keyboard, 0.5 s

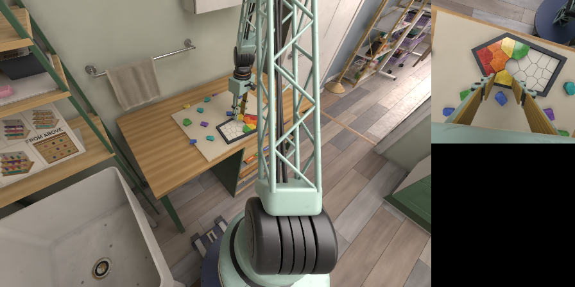R 142 721 822, 4 100 -4, -73 0 -69, 53. Base. Camera 784, 0 77 63, 100 0 0

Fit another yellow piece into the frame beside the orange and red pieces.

> d2 f5 w4 x13
